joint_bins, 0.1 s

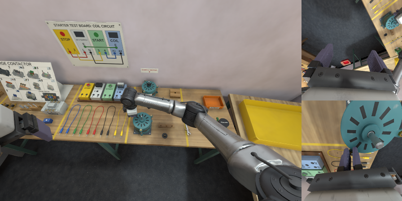R joints 49 26 -54 82 52 -98 159, 572 -177 118, -1 0 -100, -89 46 0, 9. L joints 111 38 -85 109 112 -101 74, 447 143 493, 0 0 -100, 0 -100 0, 94. Torso joints 423. Base. Camera 218 -44 763, 47 -35 -81, -60 -80 0

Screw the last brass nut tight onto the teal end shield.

128 128 128 128 128 128 128 65 128 128 128 128 128 128 128 255 128 128 128 128
